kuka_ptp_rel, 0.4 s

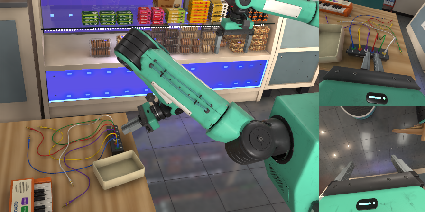R joints 115 3 -90 74 114 -98 73, 562 96 305, 0 0 -100, 0 100 0, 110. L joints -52 136 15 123 66 -94 -18, 449 515 54, 0 86 -51, 100 0 0, 11. Torso joints 547. Camera -573 743 940, 76 -26 -59, -26 -96 9

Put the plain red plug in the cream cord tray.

R: PTP_REL {A1 -0.02, A2 -0.03, A3 -0.01, A4 -0.07, A5 -0.01, A6 -0.01, A7 -0.05}
L: PTP_REL {A1 -0.35, A2 0.21, A3 -0.02, A4 -0.10, A5 0.00, A6 0.00, A7 0.11}
